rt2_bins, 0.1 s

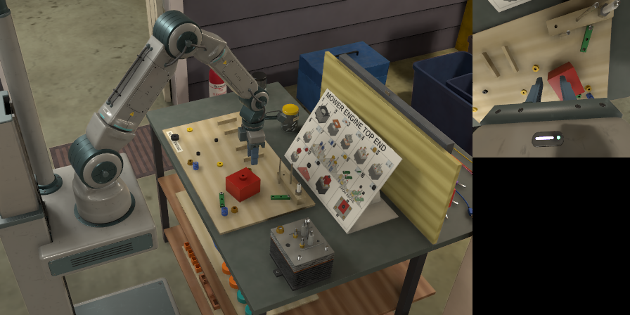R 543 95 826, 0 0 -100, -15 -99 0, 34. Base. Camera -26 -1170 1926, 29 73 -62, 93 -38 0

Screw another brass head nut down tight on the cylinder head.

0 130 138 118 128 128 137 175 128 128 128
